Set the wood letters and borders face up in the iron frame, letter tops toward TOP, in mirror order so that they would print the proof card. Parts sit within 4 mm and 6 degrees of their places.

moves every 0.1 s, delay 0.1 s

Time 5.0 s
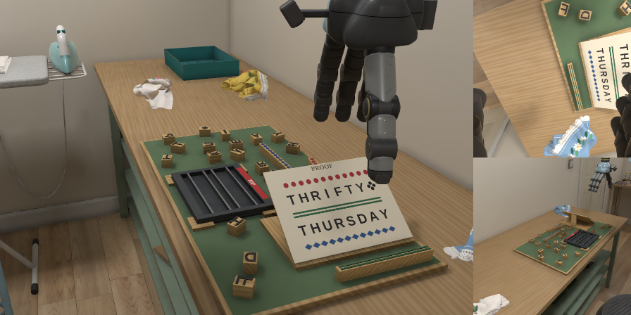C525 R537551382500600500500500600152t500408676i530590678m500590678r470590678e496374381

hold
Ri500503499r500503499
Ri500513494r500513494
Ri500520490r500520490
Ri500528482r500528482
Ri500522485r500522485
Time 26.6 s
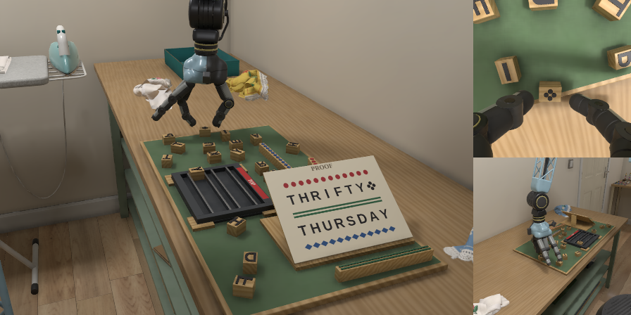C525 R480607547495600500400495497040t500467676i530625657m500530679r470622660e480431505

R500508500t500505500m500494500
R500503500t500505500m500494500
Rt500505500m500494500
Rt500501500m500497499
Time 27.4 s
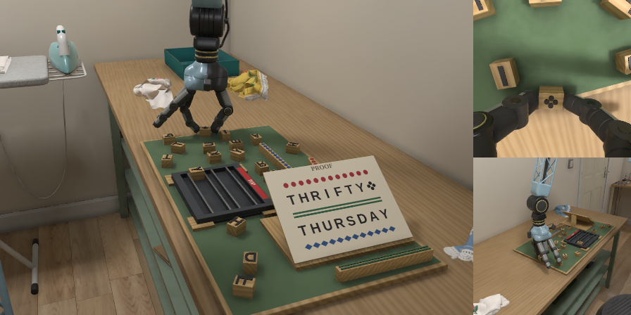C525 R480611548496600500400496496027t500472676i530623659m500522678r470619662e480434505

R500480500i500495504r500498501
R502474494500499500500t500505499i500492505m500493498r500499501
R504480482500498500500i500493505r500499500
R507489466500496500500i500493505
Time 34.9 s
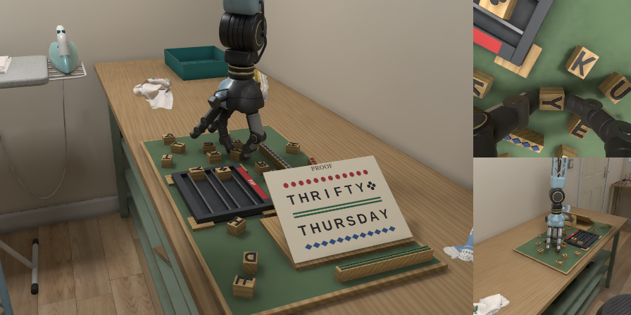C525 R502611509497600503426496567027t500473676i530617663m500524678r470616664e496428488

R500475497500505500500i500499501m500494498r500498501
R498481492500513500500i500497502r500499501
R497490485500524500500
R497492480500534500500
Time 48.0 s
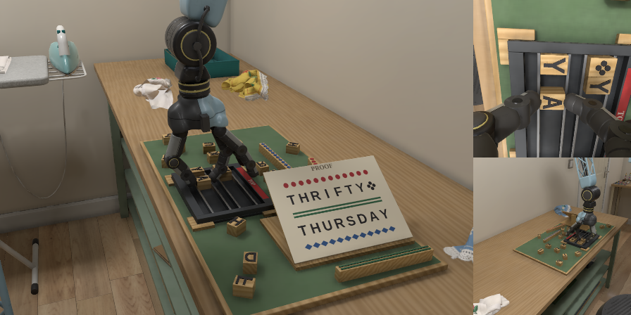C525 R483609469505600503594494535026t500475676i530604672m500524678r470603672e507428473

hold
Rt500499500m500501500
Rt500498500m500501500
Rt500496500m500503500
hold
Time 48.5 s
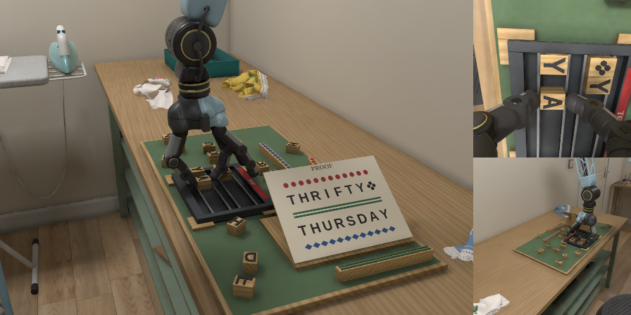C525 R483609469505600503594494535029t500474676i530604672m500526679r470603672e507428473

Rt500496500m500502500
Rt500496500
hold
hold
Rt500496501
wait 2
R499488500t500494501m500501499
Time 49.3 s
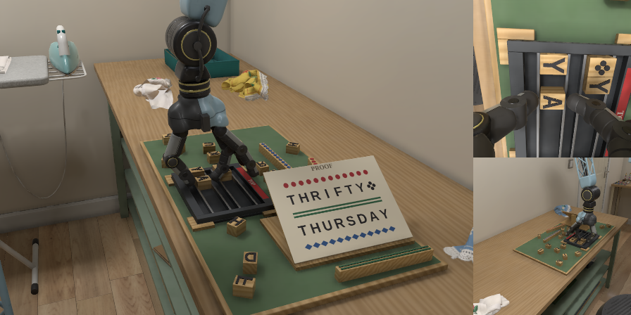C525 R483609469505600503594494535033t500471675i530604672m500528679r470603672e507428473

R500476498
R503474491500501500500t500497501i500504498m500501500r500504498
R506480482500503500500t500501500i500512492m500501500r500512493
R511480471500506500500i500514491r500514491
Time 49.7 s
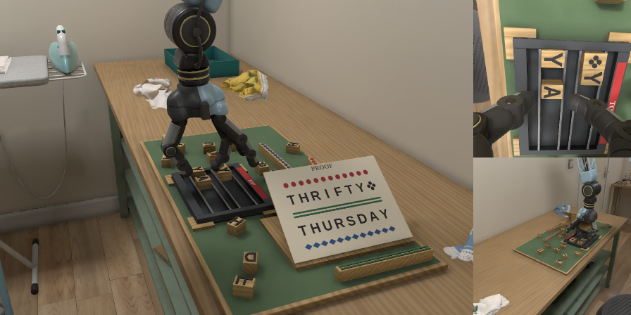C525 R483602468506600503594494534039t500467676i530604672m500529678r470603672e506421471

R514475463500507500500i500512491r500513491
R516472459500508501500i500511491r500511492
R515472458500508501500r500508494
R516476458499509501500i500505495r500505496
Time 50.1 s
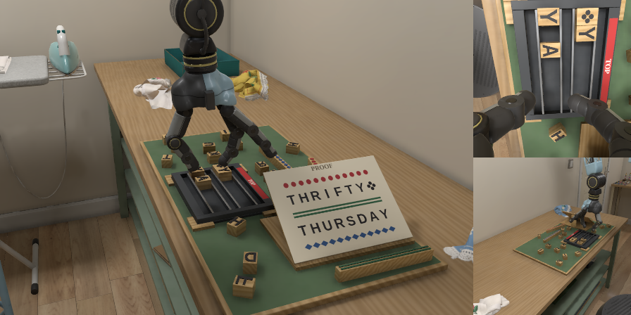C525 R488593454506600502596494526038t500468676i530619662m500529678r470619662e510411456

R516481456499509500500r500502498
R517488454500509500500i500502499
R517495452500509500500r500501499
R517509454500508501500
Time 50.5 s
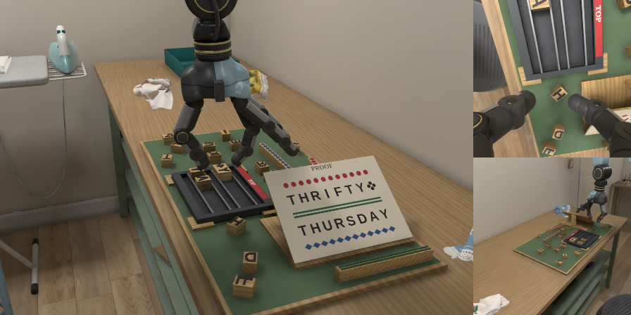C525 R494585437506600501599494514038t500468676i530624657m500529678r470624658e513403437

R515521458500508501500
R514529461499508500500
R515531461499508500500
R514531463500507500500
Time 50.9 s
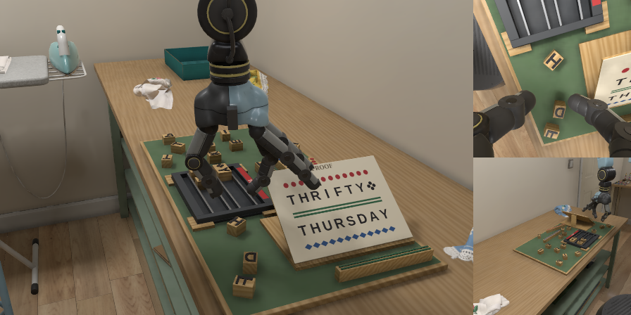C525 R500591419505600500600495502038t500468676i530625657m500529678r470624657e519409418

R512529465500507500500
R509522473500505500500
R506514483500503500500
R503506493
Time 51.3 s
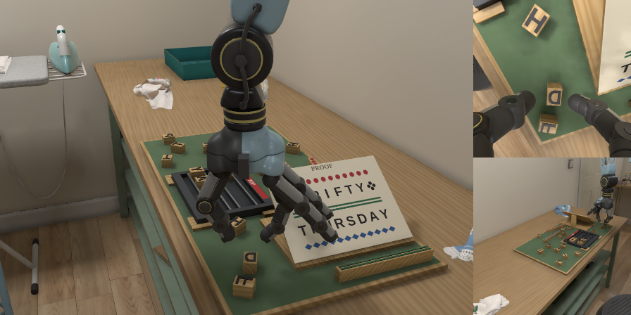C525 R505603405504600500600496493038t500468676i530625657m500529678r470624657e522420403

R500502498
hold
hold
hold
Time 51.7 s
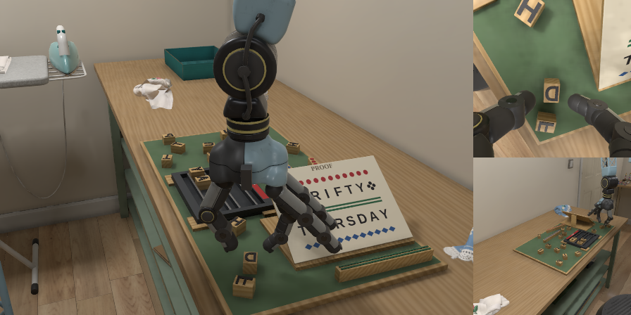C525 R506605403504600500600496492038t500468676i530625657m500529678r470624657e523422401

R500507499t500502500m500498500
R500513498t500505500m500495500
R500517498
R501514499t500505500m500495500
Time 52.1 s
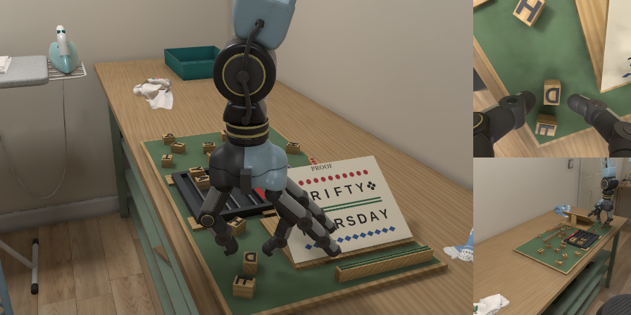C525 R506607403504600500600496492035t500470676i530625657m500528678r470624657e523424401

R499508500t500505500m500495500
Rt500505500m500495500
Rt500505500m500495500
R500500500t500505500m500495500
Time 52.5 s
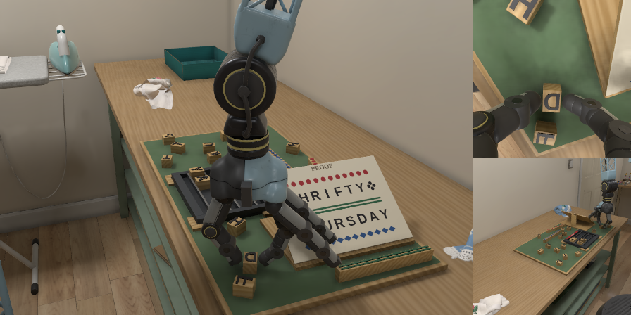C525 R506611403504600500600496492025t500474676i530625657m500523678r470624657e524428400

Rt500505500m500495500
Rt500501499i500498502m500497498r500498501
Rt500501499i500496503m500497498r500496504
R500493500t500503498i500495505m500494497r500494505
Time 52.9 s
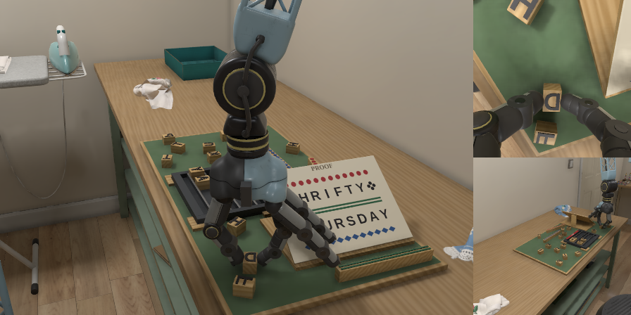C525 R506611403504600500600496492019t500478676i530624657m500520679r470624658e524428401

R500481500i500493505r500493506
R499475505500503500500i500492506r500492506
R495480514500509500500t500504499i500492506r500492506
R491485526500516500500i500492505m500494498r500492506
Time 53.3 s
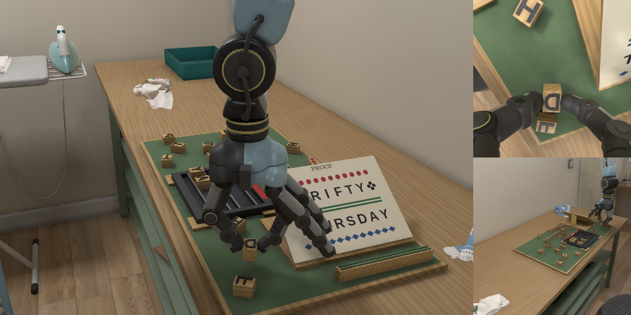C525 R506604404504600500599496489018t500478675i530615664m500519678r470615664e523422401

R487486537500522500500i500492505r500492505
R485483543500526500500i500492505
R484482546500527500500i500494504
R484482546500527500500r500496502
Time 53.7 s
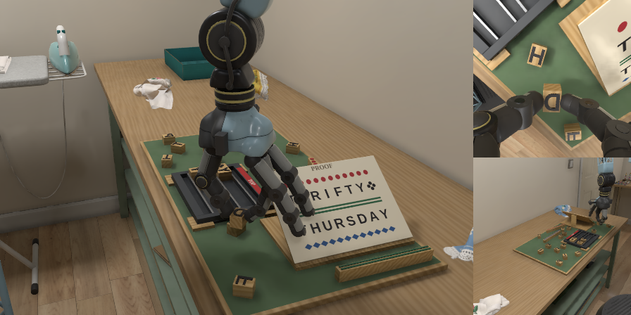C525 R502599417504600499593496464018t500478676i530607670m500519678r470607670e522417410

R484482546500527500500
R484482546500527500500
R484483546500527501500
R485488544500526501500
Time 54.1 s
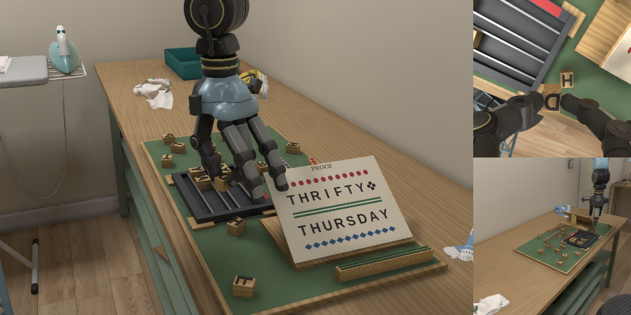C525 R495590438504600497569495428018t500478676i530603672m500519678r470604672e519411423

R485499541500525500500
R488514534500521500500
R491530524501515500500
R495535516501509500500
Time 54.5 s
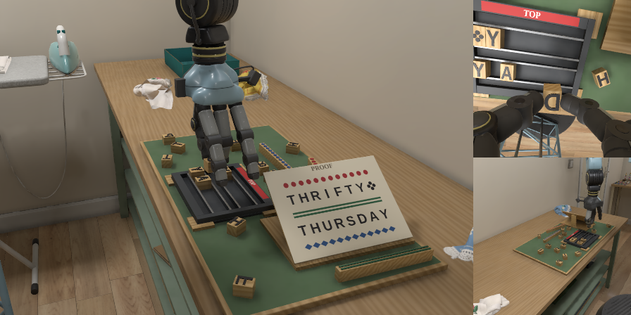C525 R489592453502600496542495409018t500478676i530603672m500519678r470603672e517411434

R497528509501505500500
R499515505500503500500
hold
R499501500
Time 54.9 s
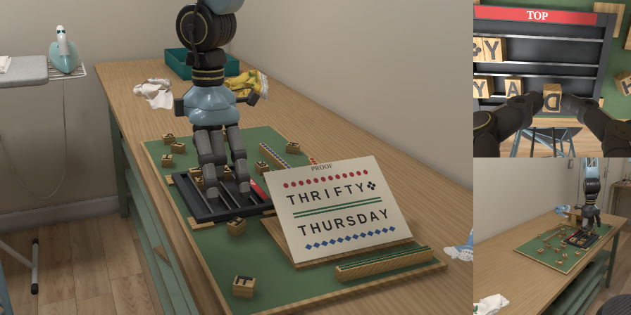C525 R488602457501600496535496407018t500478676i530603672m500519678r470603672e521425435

hold
hold
R500503500501500500500
R499506500502500501500
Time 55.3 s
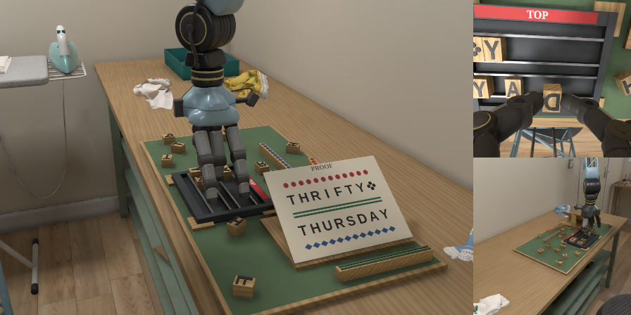C525 R488602457501600496535496407018t500478676i530603672m500519678r470603672e521425435

R499510500
R500512500
R500511500
R501508500
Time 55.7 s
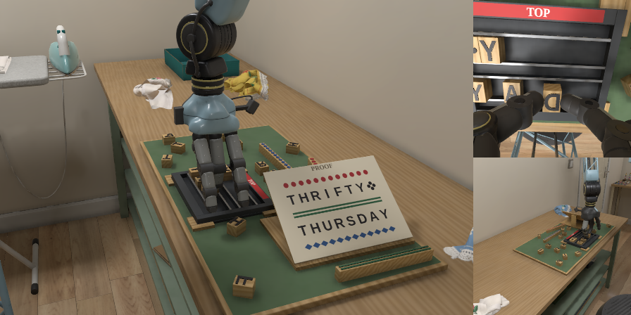C525 R488606457500600497535497406018t500478676i530603672m500519678r470603672e522429433

R501505499
R499505499
R499505500
R500505501
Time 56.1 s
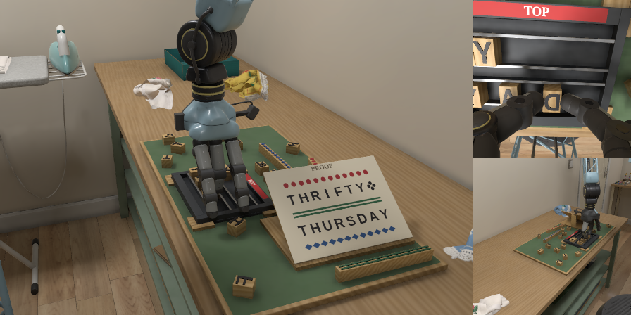C525 R488608457501600497535497406018t500478676i530603672m500519678r470603672e523432432

hold
hold
hold
Rt500503499m500496499
Rt500501500m500498500
